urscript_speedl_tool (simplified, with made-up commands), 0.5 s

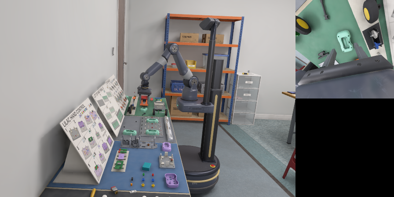R -9 519 1952, 1 100 1, -97 1 25, 59. Base. Camera 582, 1 24 97, 100 -4 0

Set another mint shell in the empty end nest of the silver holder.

speedl(in_tool([-0.001, 0.000, 0.093, 0.00, 0.00, 0.00]), a=5)
rq_move(118)
set_base([0.000, 0.000, 0.000])
